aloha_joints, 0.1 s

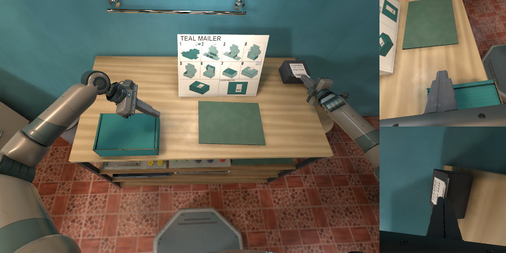R joints 41 49 -52 60 22 -7 135, 843 -551 90, 93 0 -37, -37 0 -93, 0. L joints 48 49 -53 97 97 -72 124, 594 200 154, 0 -64 -77, -100 0 0, 0. Torso joints 762. Base. Camera 191 106 830, 45 -6 -89, -4 -100 4
[0.843, 0.859, -0.919, 1.689, 1.697, -1.256, 2.160, 0.00, 0.709, 0.852, -0.911, 1.049, 0.375, -0.114, 2.351, 0.00, 0.762, 0.000, 0.000, 0.000]

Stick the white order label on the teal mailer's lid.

[0.844, 0.858, -0.919, 1.687, 1.697, -1.257, 2.159, 0.00, 0.713, 0.850, -0.916, 1.045, 0.377, -0.114, 2.350, 0.00, 0.762, 0.000, 0.000, 0.000]
